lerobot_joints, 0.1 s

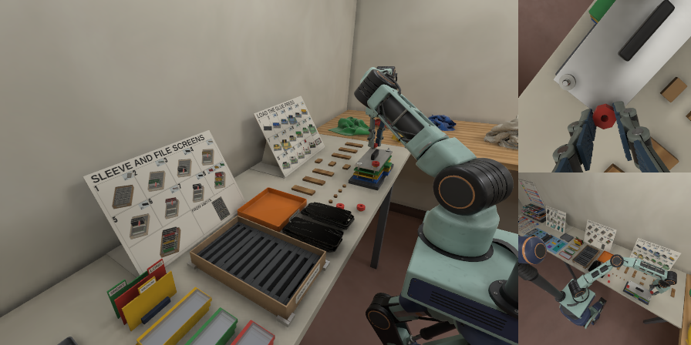R joints 28 62 -70 63 57 87 129, 362 -528 932, 0 0 -100, 55 83 0, 25. Torso joints 280. Base. Camera 81 680 1360, 55 -71 -44, -80 -59 -5
{"j1.pos": 28.1, "j2.pos": 62.3, "j3.pos": -70.0, "j4.pos": 62.5, "j5.pos": 56.6, "j6.pos": 86.7, "j7.pos": 129.0, "grip.pos": 18, "t1.pos": 279.7, "forward.pos": 0.0, "left.pos": 0.0, "turn_left.pos": 0.0}

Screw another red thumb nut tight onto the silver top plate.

{"j1.pos": 28.1, "j2.pos": 62.5, "j3.pos": -70.2, "j4.pos": 62.5, "j5.pos": 56.8, "j6.pos": 86.8, "j7.pos": 131.1, "grip.pos": 14, "t1.pos": 279.7, "forward.pos": 0.0, "left.pos": 0.1, "turn_left.pos": 0.0}
